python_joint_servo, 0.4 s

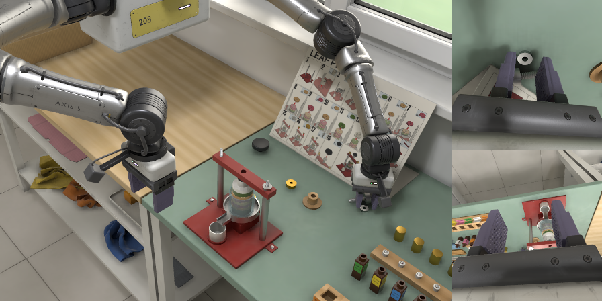R joints 111 61 -124 112 94 -72 -43, 471 -341 327, 0 0 -100, -100 0 0, 60. L joints 65 22 -103 49 86 -59 -20, 616 229 39, 0 0 -100, -78 -63 0, 30. Torso joints 453. Base. Camera 1067 -728 994, -56 54 -63, 68 73 2
right.servo_j([1.932, 1.061, -2.157, 1.952, 1.636, -1.263, -0.743])
right.gripper.move(0.060)
left.servo_j([1.138, 0.379, -1.793, 0.854, 1.498, -1.027, -0.345])
left.gripper.move(0.030)
torso.move(0.453)
base.move(0.000, 0.000, 0.000)

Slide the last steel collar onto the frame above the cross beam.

left.servo_j([1.136, 0.375, -1.790, 0.843, 1.498, -1.025, -0.339])
left.gripper.move(0.034)
